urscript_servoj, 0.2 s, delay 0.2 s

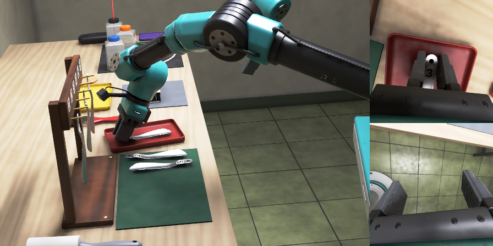R joints 10 13 127 106 -19 19, 472 -314 964, 48 -9 -87, 46 -82 34, 94. L joints -21 72 55 126 -50 77, 783 -81 825, 44 21 -87, 43 -90 0, 22. Camera 308 1402 1512, 18 -90 -40, -98 -17 -6
servoj([0.1666, 0.2355, 2.2167, 1.8578, -0.3230, 0.3372]) # right
rq_move(0) # right
servoj([-0.3633, 1.2595, 0.9585, 2.2016, -0.8795, 1.3360]) # left
rq_move(196) # left

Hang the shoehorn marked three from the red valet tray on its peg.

servoj([-0.3654, 1.2517, 0.9598, 2.2065, -0.8847, 1.3305]) # left
rq_move(255) # left
